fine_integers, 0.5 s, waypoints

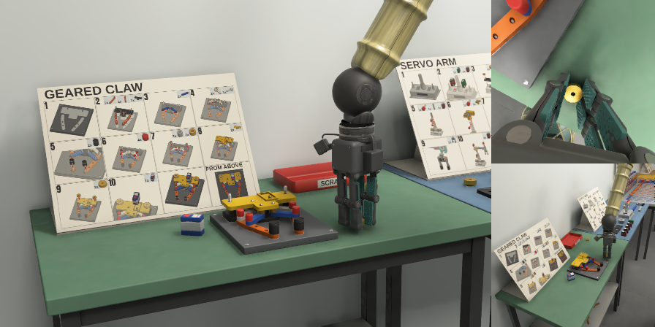R 663 -173 786, 0 0 -100, -21 -98 0, 24. Base. Camera 55 869 1188, 62 -74 -24, -77 -63 -4
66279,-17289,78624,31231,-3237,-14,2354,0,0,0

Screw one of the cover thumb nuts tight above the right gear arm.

67930,-17185,82152,31126,4161,28,105,1,1,-1
